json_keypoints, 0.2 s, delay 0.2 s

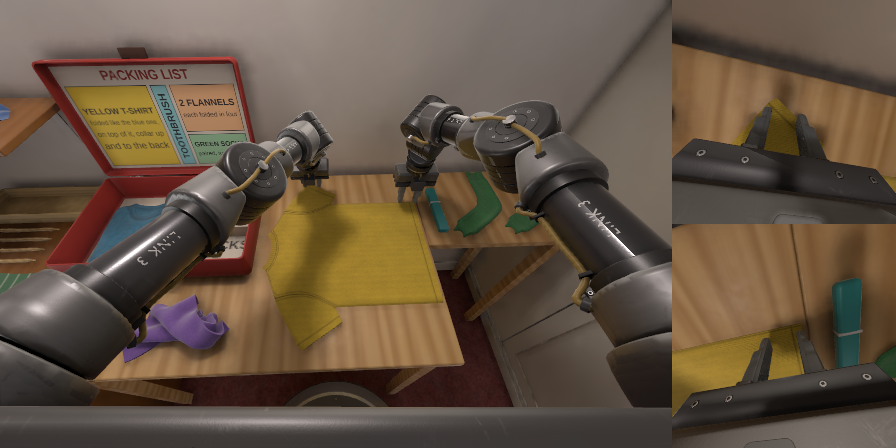R 690 -219 33, 4 0 -100, 4 -100 0, 35. L 757 79 33, 37 1 -93, 4 -100 0, 35. Base. Head 0 52. Camera 125 0 626, 62 0 -79, 0 -100 0
{"right": {"points": [685.8, -219.0, 153.4, 689.4, -191.2, 33.5, 691.4, -246.5, 33.5]}, "left": {"points": [712.3, 77.3, 144.3, 758.2, 51.8, 33.0, 756.2, 106.3, 33.1]}, "base": [0.0, 0.0, 0.000], "head": [0.002, 0.906]}

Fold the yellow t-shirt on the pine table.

{"right": {"points": [686.0, -219.4, 150.9, 689.7, -191.8, 30.9, 691.7, -247.1, 31.0]}, "left": {"points": [712.5, 78.2, 141.2, 758.6, 52.8, 30.0, 756.6, 107.3, 30.1]}, "base": [0.2, 0.0, 0.000]}
